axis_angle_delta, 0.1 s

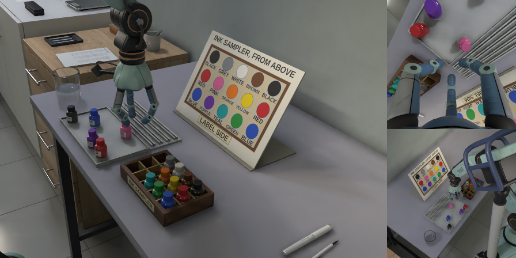R 435 180 840, 0 -1 -100, 72 70 0, 34, tips 0 -25 146, 22 13 147, -22 13 147. Base. Camera 479 -731 1343, 10 86 -51, 100 -9 4

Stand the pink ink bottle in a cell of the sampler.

position: -2.0 3.1 -0.4; rotation: 0.81 0.58 0.09 0.3; gripper: 3.5; thumb: 0.0 0.0 0.0; index: 0.0 0.1 -0.1; middle: 0.0 0.0 -0.1
base: 0.0 0.0 0.0
